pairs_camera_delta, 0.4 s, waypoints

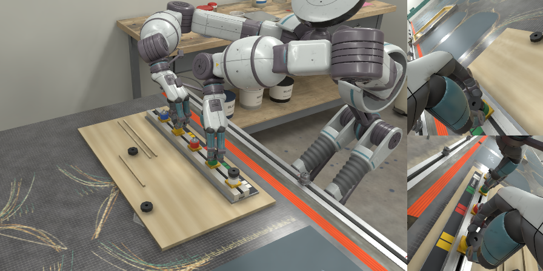R -87 -51 1471, 1 87 50, 49 43 -76, 23, tips 20 36 153, 34 79 154, 9 79 154. L 27 48 1311, 1 87 49, -22 -47 85, 24, tips 22 -35 153, 33 -79 154, 9 -80 154. Base. Camera 806, 1 -86 -52

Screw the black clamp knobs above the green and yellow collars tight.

R: position x=+2 y=+0 z=-2 rotation rx=-0.9 ry=+28.6 rz=+18.0 grip=-15 thumb thumb_x=+2 thumb_y=+17 thumb_z=-4 index index_x=-1 index_y=-8 index_z=-2 middle middle_x=+0 middle_y=-8 middle_z=-3 | L: position x=+1 y=+0 z=+0 rotation rx=+0.1 ry=+37.9 rz=+23.2 grip=-15 thumb thumb_x=+0 thumb_y=-16 thumb_z=-4 index index_x=-1 index_y=+8 index_z=-2 middle middle_x=+0 middle_y=+9 middle_z=-3
